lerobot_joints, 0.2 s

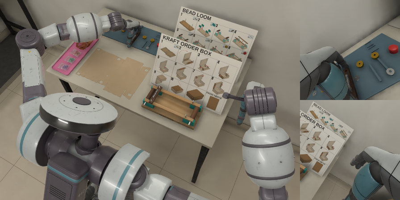R joints 120 90 -41 120 -87 94 -150, 545 -478 1127, 0 1 -100, 100 0 0, 119, tips 21 -14 152, 30 130 154, 6 130 155. L joints 136 49 -104 90 67 -54 50, 921 270 827, 2 0 -100, -100 2 -2, 74, tips 21 7 154, 21 -121 155, 8 -54 86. Torso joints 252. Base. Camera -93 -442 2068, 45 28 -85, 47 -88 -5
{"right_j1.pos": 120.1, "right_j2.pos": 90.3, "right_j3.pos": -41.0, "right_j4.pos": 120.1, "right_j5.pos": -87.3, "right_j6.pos": 93.7, "right_j7.pos": -149.8, "right_grip.pos": 100, "right_thumb_x.pos": 21.3, "right_thumb_y.pos": -13.6, "right_thumb_z.pos": 151.9, "right_index_x.pos": 29.9, "right_index_y.pos": 129.6, "right_index_z.pos": 153.6, "right_middle_x.pos": 5.7, "right_middle_y.pos": 130.3, "right_middle_z.pos": 154.5, "left_j1.pos": 135.9, "left_j2.pos": 48.9, "left_j3.pos": -103.9, "left_j4.pos": 90.2, "left_j5.pos": 66.8, "left_j6.pos": -54.4, "left_j7.pos": 50.2, "left_grip.pos": 62, "left_thumb_x.pos": 21.3, "left_thumb_y.pos": 6.8, "left_thumb_z.pos": 153.5, "left_index_x.pos": 21.4, "left_index_y.pos": -120.6, "left_index_z.pos": 155.0, "left_middle_x.pos": 8.4, "left_middle_y.pos": -53.6, "left_middle_z.pos": 85.9, "t1.pos": 252.3, "forward.pos": 0.0, "left.pos": 0.0, "turn_left.pos": 0.0}

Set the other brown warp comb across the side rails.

{"right_j1.pos": 120.1, "right_j2.pos": 90.4, "right_j3.pos": -41.0, "right_j4.pos": 120.1, "right_j5.pos": -87.2, "right_j6.pos": 93.7, "right_j7.pos": -149.8, "right_grip.pos": 100, "right_thumb_x.pos": 21.2, "right_thumb_y.pos": -13.5, "right_thumb_z.pos": 151.9, "right_index_x.pos": 30.0, "right_index_y.pos": 129.5, "right_index_z.pos": 153.6, "right_middle_x.pos": 5.7, "right_middle_y.pos": 130.2, "right_middle_z.pos": 154.5, "left_j1.pos": 137.6, "left_j2.pos": 49.3, "left_j3.pos": -105.0, "left_j4.pos": 91.3, "left_j5.pos": 67.6, "left_j6.pos": -54.8, "left_j7.pos": 50.7, "left_grip.pos": 49, "left_thumb_x.pos": 21.4, "left_thumb_y.pos": -8.2, "left_thumb_z.pos": 155.9, "left_index_x.pos": 22.2, "left_index_y.pos": -105.6, "left_index_z.pos": 157.4, "left_middle_x.pos": 8.4, "left_middle_y.pos": -53.8, "left_middle_z.pos": 83.3, "t1.pos": 252.4, "forward.pos": -0.1, "left.pos": -0.1, "turn_left.pos": 0.0}
